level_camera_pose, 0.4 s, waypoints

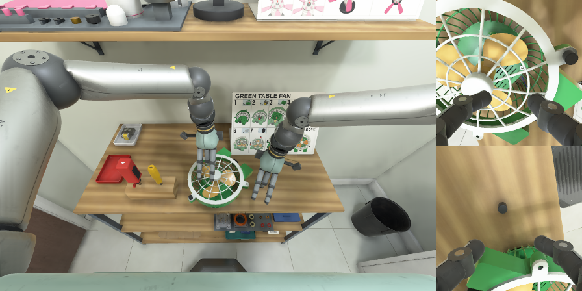R 165 579 325, -15 99 -5, -23 -8 -97, 49, tips 0 -34 144, 23 102 129, 0 33 147, -23 101 131. L -23 532 383, 12 99 -8, 20 6 98, 35, tips 0 27 145, 23 -102 129, 0 -25 146, -23 -102 129. Base. Head 0 50. Camera 692, 0 77 64, 100 0 0
R541645331485599495477492403049t500500500i500500500m500500500r500500500 L494633346512599492520506598035t500500500i500500500m500500500r500500500 B500500500 E500500

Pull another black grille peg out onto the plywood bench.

R523634332485599495487493401050t500499500r500502498 L491635362507599487545509589024t500495499i500500499m500504500r500500499
